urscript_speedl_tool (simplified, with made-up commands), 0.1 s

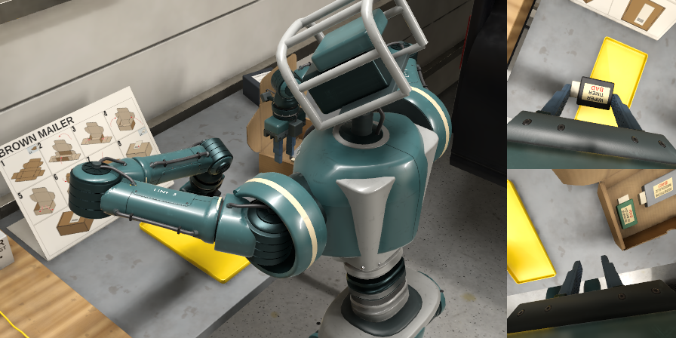R 69 959 1392, -1 100 0, 68 0 73, 36. L -160 961 1160, -33 91 23, 55 0 83, 73. Base. Camera 1120, -1 59 81, 100 1 0

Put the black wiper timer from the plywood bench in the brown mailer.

right: speedl(in_tool([0.000, 0.000, 0.000, 0.00, 0.00, 0.00]), a=5)
right: rq_move(172)
left: speedl(in_tool([-0.001, 0.004, 0.001, 0.00, 0.00, 0.00]), a=5)
left: rq_move(109)
set_base([0.001, -0.056, 0.01])
